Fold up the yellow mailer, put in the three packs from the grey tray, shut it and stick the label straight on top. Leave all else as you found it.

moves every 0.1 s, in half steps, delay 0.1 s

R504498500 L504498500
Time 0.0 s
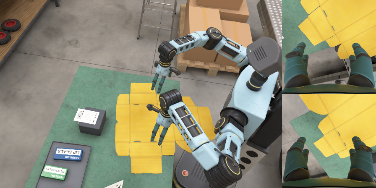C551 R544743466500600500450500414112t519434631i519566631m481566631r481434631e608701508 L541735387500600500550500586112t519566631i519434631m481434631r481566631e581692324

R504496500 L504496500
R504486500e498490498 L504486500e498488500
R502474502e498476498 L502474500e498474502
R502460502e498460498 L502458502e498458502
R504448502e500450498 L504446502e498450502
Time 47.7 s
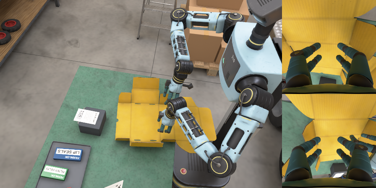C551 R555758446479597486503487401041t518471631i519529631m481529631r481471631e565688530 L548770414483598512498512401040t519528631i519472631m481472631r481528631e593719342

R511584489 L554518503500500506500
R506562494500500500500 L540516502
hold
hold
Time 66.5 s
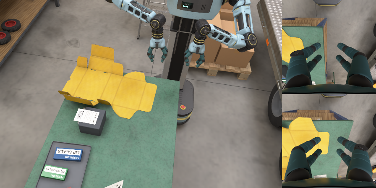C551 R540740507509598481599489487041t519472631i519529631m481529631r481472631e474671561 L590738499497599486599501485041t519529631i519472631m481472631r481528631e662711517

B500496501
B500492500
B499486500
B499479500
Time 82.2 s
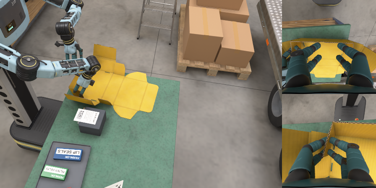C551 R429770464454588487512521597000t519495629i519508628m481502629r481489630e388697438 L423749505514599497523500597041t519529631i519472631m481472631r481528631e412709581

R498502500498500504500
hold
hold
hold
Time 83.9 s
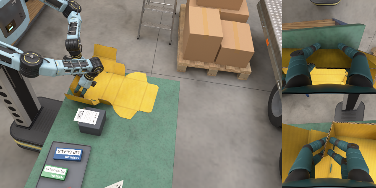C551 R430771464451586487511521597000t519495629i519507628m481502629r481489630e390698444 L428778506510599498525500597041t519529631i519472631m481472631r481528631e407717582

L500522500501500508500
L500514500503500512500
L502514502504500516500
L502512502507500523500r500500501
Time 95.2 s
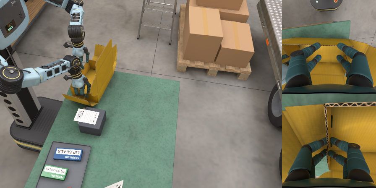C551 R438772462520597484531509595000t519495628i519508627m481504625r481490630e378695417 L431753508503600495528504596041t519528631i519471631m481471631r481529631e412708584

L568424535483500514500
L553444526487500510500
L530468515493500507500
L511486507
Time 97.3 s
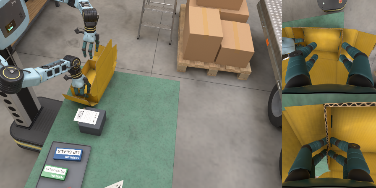C551 R439772462520597484531509595000t519495628i519508627m481504625r481490630e378695417 L444738513495598483528517594074t519546634i519456634m481456634r481544634e414702589

Lt500515497
hold
Li500497499
hold
L502500514498500500500t500488500i500511500m500511500r500489500
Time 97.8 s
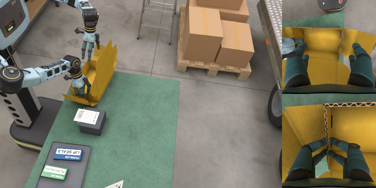C551 R439772462520597484531509595000t519495628i519508627m481504625r481490630e378695417 L444738513495598483528517594112t519566631i519435631m481435631r481565631e414702590

L508502535492500503500
L517504562486500504500t500489499i500511499m500510499r500489499
L526506584481500506500t500489500i500510499m500510499r500490499
L530506601479500508500t500488496i500511499m500510499r500489499
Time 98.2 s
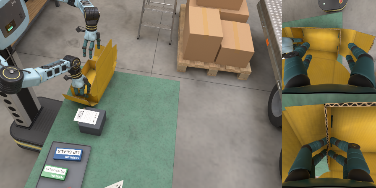C551 R438772462520597484531509595000t519495628i519508627m481504625r481490630e378695417 L445739518494598480528521594092t519554631i519445632m481445632r481555632e413703594

L533508611477500509500t500487490i500512493m500511494r500488492
R500506500 L533510617477500509500t500483483i500513487m500513488r500487487
L534514619477500509500t500486485i500516483m500517483r500484483
L534520619477500509500t500490490i500513486m500514485r500487486
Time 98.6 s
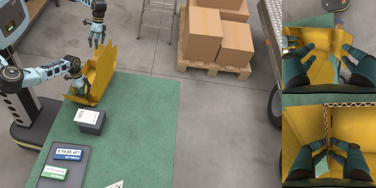C551 R439772462520597484531509595000t519495628i519508627m481504625r481490630e378695417 L450740535489594467527535590060t519536621i519460626m481459626r481540625e406703609

L535526617477500509500t500496496i500506493m500509490r500495494
L532540609477500509500i500504496r500496496
L529560595479500506500i500502499m500502500r500497499
L520582568482500504500t500495498i500508497m500507498r500491497
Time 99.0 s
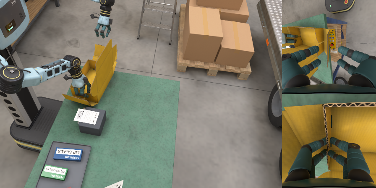C551 R439772462520597484531509595000t519495628i519508627m481504625r481490630e378695417 L456744555484587454525548584039t519527612i519472613m481473612r481529613e399702618

L510602535488500503500t500499499i500502499m500503499r500498499
L495598491492500503500t500496498i500506497m500507496r500494497
L480574446t500503501i500497500m500497500r500503500e502530478
L470542413e502522480
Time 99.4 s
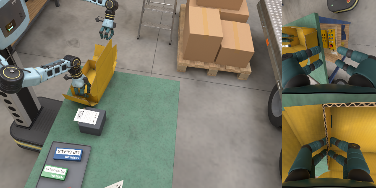C551 R439772462520597484531509595000t519495628i519508627m481504625r481490630e378695417 L459759563482582446523557579031t519524610i519476611m481477610r481523611e397706617

L466512399t500503501
L469490401
L469470407
L472462409
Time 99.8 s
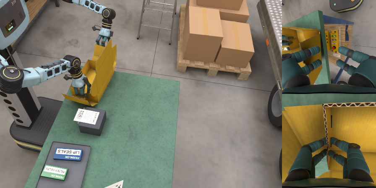C551 R439772462520597484531509595000t519495628i519508627m481504625r481490630e378695417 L454764548482582446523557579037t519527611i519474611m481474611r481526611e397709614

L472462409
L470474409
L470488409
L472504417
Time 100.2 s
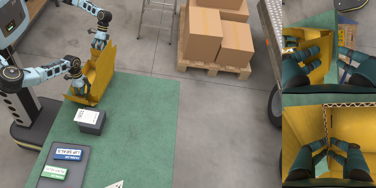C551 R439772462520597484531509595000t519495628i519508627m481504625r481490630e378695418 L450758533482582446523557579037t519527611i519474611m481474611r481526611e399711610

L476522426
L482538444
L486548461
L492552479m500499500
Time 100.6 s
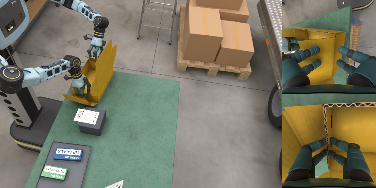C551 R439772462520597484531509595000t519495628i519508627m481504625r481490630e378695418 L446761520482582446523557579037t519527611i519473611m481474611r481526611e401714604

L495550491
L498544498508498497500
L498538500523500493500
L498534500535500488500
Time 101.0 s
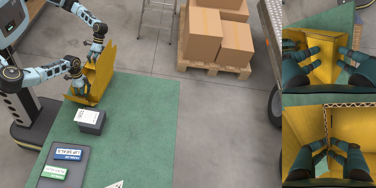C551 R439772462520597484531509595000t519495628i519508627m481504625r481490630e378695418 L445768518482582446523557579037t519527611i519473611m481473611r481526611e401717601

L500532500545500487500
L500532498547500485500m500499501
L500530500547500485500
L498528500547500485500
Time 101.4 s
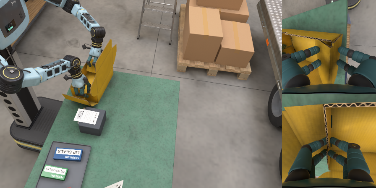C551 R439772462520597484531509595000t519495628i519508627m481504625r481490630e378695418 L445774518488593466526537589037t519527611i519473611m481474610r481526611e404716596

L500526502545500487500m500499501
L500522504542502493500
L501518512537502504500
L502514518532502513500
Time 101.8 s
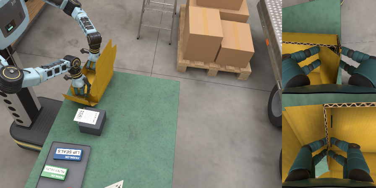C551 R439772462520597484531509595000t519495628i519508627m481504625r481490630e378695418 L445779519494599490529511595037t519527611i519473611m481473611r481526611e407715588

L500510520527502521500
L498506520523502524500
L494504521521502526500
L494502517518502520500
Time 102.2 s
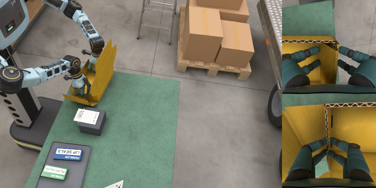C551 R438772462520597484531509595000t519495628i519508627m481504625r481491630e378695418 L445781522485599507530498596037t519527611i519473611m481473611r481526611e410714580

L495502513
L497502508m500501499
hold
L497502506500500502500
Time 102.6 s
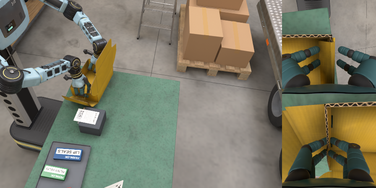C551 R438772462520597484531509595000t519495628i519508627m481504625r481491630e378695418 L445781524477596515531493595037t519527611i519473611m481473612r481526611e411713575

hold
Lm500501499
L498502504
Lt500497498i500503498r500497498
L495502507500498500500m500501500
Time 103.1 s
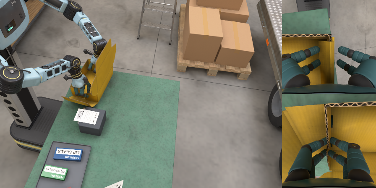C551 R438772462520597484530509595000t519495628i519508627m481504625r481491630e378695418 L445781524476596515531493595037t519527611i519473611m481473611r481526611e411713574

L493502507500496500500t500497498i500503498m500501500
L491502507t500495500i500499500m500501500r500496499
L495502507t500495500m500501500r500495500
Lt500495500m500501500r500495500
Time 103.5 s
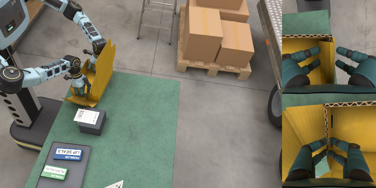C551 R438772462520597484530509595000t519495628i519508627m481504625r481491630e378695418 L444781524476596515530493595031t519521609i519474610m481473612r481522609e411713575

Lt500495500m500501500r500495500
Lt500495500m500501500r500495500
Lt500495500m500501500r500495500
Lt500495500m500501500r500495500
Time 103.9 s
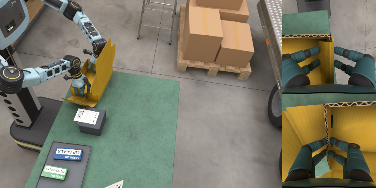C551 R438772462520597484530509595000t519495628i519508627m481504625r481491630e378695418 L444781524476596515530493595025t519515609i519474610m481472612r481516609e411713575

Lt500495500m500501500r500495500
Lt500495500m500501500r500495500
Lt500495500m500501500r500495500
Lt500501500r500495500
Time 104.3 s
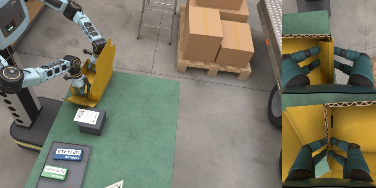C551 R438772462520597484530509595000t519495628i519508627m481504625r481491630e378695418 L444781524476596515530493595019t519509609i519474610m481472612r481511609e411713575

Lt500499500i500501500r500499500
Lt500494496i500511495m500512495r500492494
Lt500488490i500520487m500522487r500485485
L496504502t500486486i500525481m500528480r500481479
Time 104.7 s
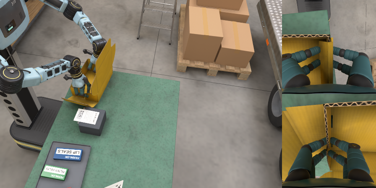C551 R438772462520597484530509595000t519495628i519508627m481504625r481491630e378695418 L444781525476596515529493595014t519507608i519477609m481474611r481507608e411713575

L498506500t500488489i500521483m500524483r500483483
L498508496t500491492i500516487m500517488r500485486
L498510496t500493495i500515488m500514490r500487489
L498510496
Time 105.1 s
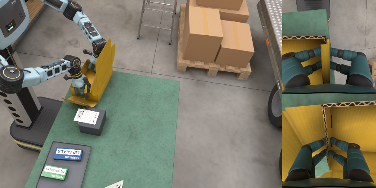C551 R439772462520597484531509595000t519495628i519508627m481504625r481490630e378695417 L444782525477596514529493595003t519503604i519484607m481484608r481503605e410713576

L498514496
L498518496
L498522496t500492493i500515487m500515488r500487487
hold
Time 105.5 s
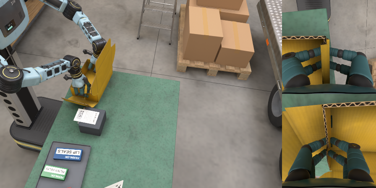C551 R438772462521597484531509595000t519495628i519508627m481504625r481490630e378695418 L444782525477596514529493595003t519503604i519484607m481484608r481503605e410714576

hold
hold
Lt500503502i500514493m500514491r500501503
Lt500514507r500512508
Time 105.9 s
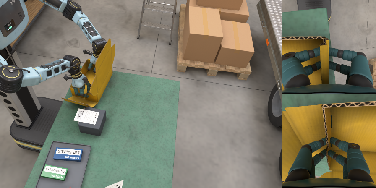C551 R438772462521597484531509595000t519495628i519508627m481504625r481490630e378695418 L444782525478597513529494596003t519503604i519484606m481484608r481503604e410714576

Lt500524514r500513508
Lt500525511r500511507
R502506500500500500500 Lt500511509i500510492r500503505
Lt500502508r500498504
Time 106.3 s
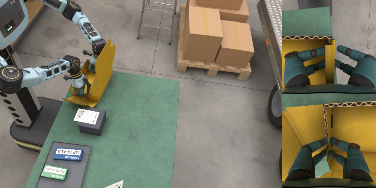C551 R438772462521597484531509595000t519495628i519508627m481504625r481491630e378695418 L444783524478597511528495596023t519528617i519489607m481489607r481516613e410714576

Lt500499508r500497504
Lt500501506r500499504
hold
hold
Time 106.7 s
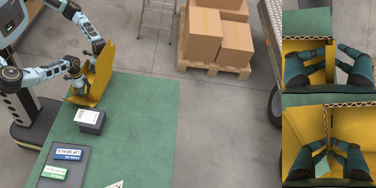C551 R438772462521597484531509595000t519495628i519508627m481504625r481490630e378695418 L444783524478597511528495596024t519529627i519489607m481489607r481514618e410714576

L498510504504502504500i500505496m500505496r500501501
L500506502500500500500t500499499i500500499m500501500r500500499e504496500
L500502502t500501504i500498500m500498500r500502499
L498498502t500503505i500496500m500496499r500505498
L498492500t500513506i500486504m500486503r500514496
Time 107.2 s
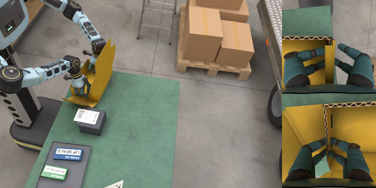C551 R438772462521597484531509595000t519495628i519508627m481503625r481490630e378695418 L444783524479597510528496596026t519529627i519487607m481487608r481514618e410714578

L498486500t500522502i500466522m500466521r500529506
L498480498i500472523m500474522r500528515
L498476500t500509499i500483516m500485515r500518514
L496484500t500500498i500495505m500485508r500507507
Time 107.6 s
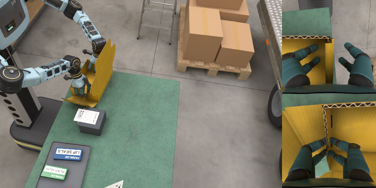C551 R438772462521597484531509595000t519495628i519508627m481503624r481490630e378695417 L444780524479597511528496596071t519549633i519461626m481468624r481538624e411713578

L496488500t500495499i500499502m500487505r500500502
L498490498t500493499m500489503
Lm500498500
Lm500503499
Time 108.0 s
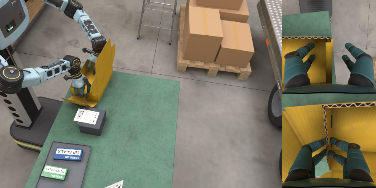C551 R438772462521597484531509595000t519495628i519508627m481503624r481490630e378695417 L444778524478597511528495596074t519546631i519456631m481452632r481545631e411712579

Lm500505499
Lm500503499
hold
L496500500500500502500t500493491i500512485m500508488r500487485
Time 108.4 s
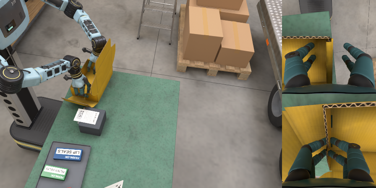C551 R438772462521597484531509595000t519495628i519508627m481503624r481490630e378695417 L444778524478597511528495596072t519544631i519456631m481456631r481545631e411712578

L492498501501500506500t500485482i500515482m500515482r500484482
L492498501499500508500t500487483i500513483m500514483r500487483
Lt500492490i500506491m500508490r500494492
L496500500500500502500t500496499i500507497m500508497r500493497
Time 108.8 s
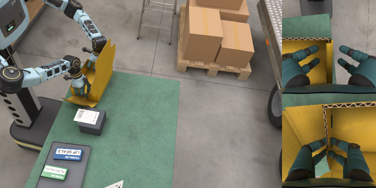C551 R438772462521597484531509595000t519495628i519508627m481503624r481490630e378695417 L443777524475596511528496596042t519529614i519471615m481470615r481529614e411712578

L498504502502500500500t500498498i500502497m500502497r500498497
L498506504504500498500t500494497i500509496m500509496r500491496
L501508506506502497500t500489493i500517491m500517491r500484491
L501510508508502497500t500499499i500502498m500502498r500498498
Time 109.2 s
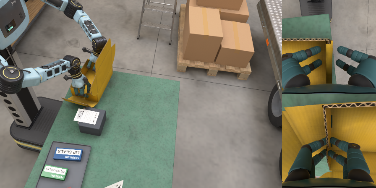C551 R438772462521597484531509595000t519495628i519508627m481503624r481490630e378695417 L443778524475596512528495596030t519523611i519478610m481477611r481522610e411712578

L501512508510502497500t500505501i500493502m500493501r500507502
L503514510510502497500i500488504m500489504
L503514510510504497500i500493502m500493502
L503516510508504497500
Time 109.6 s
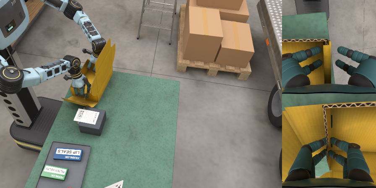C551 R438772462521597484531509595000t519495628i519508627m481503624r481490630e378695417 L444780526477596517529490595034t519526610i519475611m481475611r481524610e411712576

L501518506506502499500m500499500
L498520502r500501500
L498520500
L498522502
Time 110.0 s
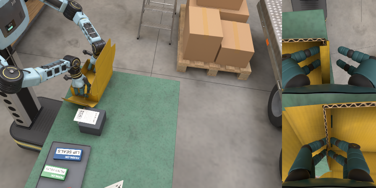C551 R438772462521597484531509595000t519495628i519509627m481503625r481490630e378695417 L444782526478595520530487594036t519526611i519473611m481473611r481526611e411713574

L496524504
L496526504
L496526504
L494526505
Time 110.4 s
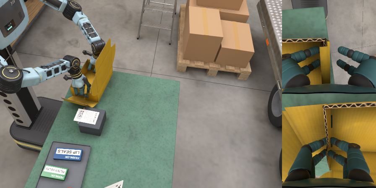C551 R438772462521597484531509595000t519495628i519509627m481503625r481490630e378695418 L444783526480596519530488595036t519526611i519473611m481473611r481527611e411713575

hold
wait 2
R502504500t500508496i500491496m500493497r500508497 L493520507
R502502500t500499500i500499500m500499500r500499500 L493516507
Rt500498500i500502500m500502500r500498500 L493512507
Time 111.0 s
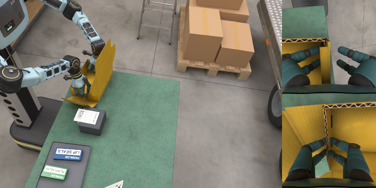C551 R438772462521597484531509595000t519495628i519509627m481504625r481490630e378695418 L445783526481597518530488595036t519526611i519473611m481473611r481527611e411713575

R502500500t500496500i500504500m500504500r500496500 L494510505
R502498500t500487501i500513501m500513502r500489500 L494510505
R502494500t500482503i500516503m500521505r500487501
R500480500504498500500t500487502i500510503m500516505
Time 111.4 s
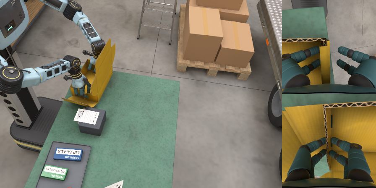C551 R438772462520597484531509595009t519489628i519514628m481509626r481485630e378695418 L444783526480596519530488595036t519526611i519473611m481473611r481527611e411713575

R498464502508496499500i500505502
R494442503512496501500t500498501i500502501
R493428507514496502500e487466473
R488414515519496508500e489462475
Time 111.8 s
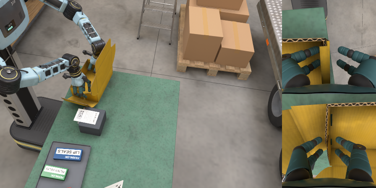C551 R438767462521597488529505596033t519476631i519524631m481524630r481475631e376693415 L444783526480596519530487594036t519526611i519473611m481473611r481527611e411713575

R483406528526494513500m500501501e492464481
R478402539528496517500e494470487
R477404545531496521500e497476492
R477414545528498519500e502480498
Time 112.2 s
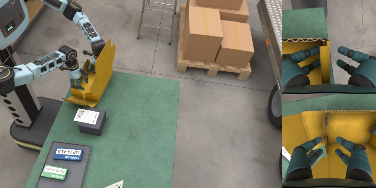C551 R435752466516599501527495596034t519475631i519525631m481525631r481475631e374687411 L444783526480596519530487595036t519526611i519473611m481473611r481527611e411713575

R480426538524498517500e502480498
R487452526515498512500e502488500
hold
R497492506
